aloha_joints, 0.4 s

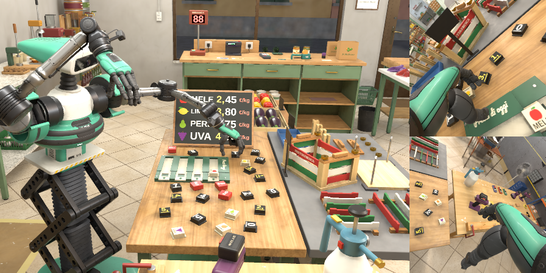R joints 123 36 -66 84 -101 106 -136, 515 -153 462, 0 0 -100, 100 0 0, 96, tips 15 -12 123, 21 106 124, 4 106 125, -13 107 122, -28 104 102. L joints 78 78 -75 101 54 -66 60, 541 448 85, 0 0 -100, -86 -51 0, 50, tips 15 -14 124, 23 -79 125, 7 -79 125, -10 -40 66, -22 -39 59. Torso joints 250. Base. Camera 1392 -973 775, -54 77 -35, 82 58 2
[1.369, 1.367, -1.316, 1.754, 0.947, -1.158, 1.047, 0.52, 0.015, -0.014, 0.124, 0.023, -0.079, 0.125, 0.007, -0.079, 0.125, -0.010, -0.040, 0.066, -0.022, -0.039, 0.059, 2.142, 0.621, -1.148, 1.458, -1.768, 1.857, -2.367, 1.00, 0.015, -0.012, 0.123, 0.021, 0.106, 0.124, 0.004, 0.106, 0.125, -0.013, 0.107, 0.122, -0.028, 0.104, 0.102, 0.250, 0.000, 0.000, 0.000]

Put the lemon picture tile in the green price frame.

[1.398, 1.366, -1.363, 1.462, 1.094, -0.971, 0.764, 0.52, 0.015, -0.014, 0.124, 0.023, -0.079, 0.125, 0.006, -0.079, 0.125, -0.010, -0.041, 0.066, -0.021, -0.039, 0.059, 2.143, 0.620, -1.148, 1.456, -1.768, 1.858, -2.368, 1.00, 0.015, -0.012, 0.123, 0.021, 0.106, 0.124, 0.004, 0.106, 0.125, -0.013, 0.107, 0.122, -0.028, 0.104, 0.102, 0.249, 0.000, 0.000, 0.000]
